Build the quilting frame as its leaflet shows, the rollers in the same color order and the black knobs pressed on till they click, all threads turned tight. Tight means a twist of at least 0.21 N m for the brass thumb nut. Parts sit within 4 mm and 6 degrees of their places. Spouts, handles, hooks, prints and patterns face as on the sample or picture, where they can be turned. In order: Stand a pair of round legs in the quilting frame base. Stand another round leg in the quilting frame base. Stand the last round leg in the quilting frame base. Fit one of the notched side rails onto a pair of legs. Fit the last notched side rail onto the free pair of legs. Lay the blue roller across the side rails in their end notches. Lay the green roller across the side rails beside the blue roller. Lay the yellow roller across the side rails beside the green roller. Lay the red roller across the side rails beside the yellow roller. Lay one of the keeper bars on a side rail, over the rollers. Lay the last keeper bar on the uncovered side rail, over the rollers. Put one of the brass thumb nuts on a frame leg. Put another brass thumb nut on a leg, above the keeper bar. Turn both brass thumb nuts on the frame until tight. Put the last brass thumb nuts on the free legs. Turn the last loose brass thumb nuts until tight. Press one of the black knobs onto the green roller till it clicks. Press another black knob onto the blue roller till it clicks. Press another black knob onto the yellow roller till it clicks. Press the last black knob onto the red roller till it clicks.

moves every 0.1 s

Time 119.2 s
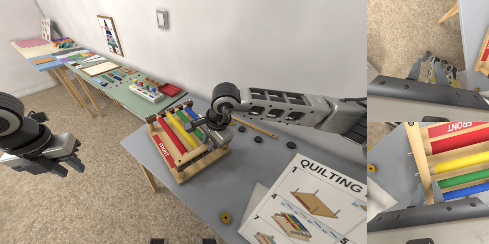C545 R524598321495600508447491584021e596544296 L424589293499600500596501528032e371530244 E500545

R500500500
hold
R500500500
R500504500
R501508499
R501509499
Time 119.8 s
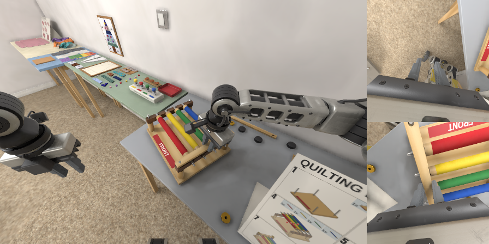C545 R524600321495600508447491584021e596545296 L424589293499600500596501528032e371530244 E500545

R500507500
R500505500
hold
hold
R500500500
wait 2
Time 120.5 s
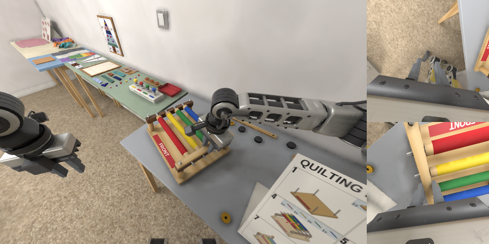C545 R524602321495600508447491584021e596546296 L424589293499600500596501528032e371530244 E500545

hold
R500500500500500500525
hold
hold
hold
R502496500
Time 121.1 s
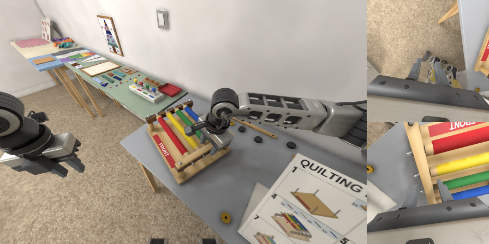C545 R524602321495600508447491584046e596546296 L424589293499600500596501528032e371530244 E500545

R509486499500501500500
R521482498500503499500
R540491497499505498500
R556502496498506497500
R561506495498506497500
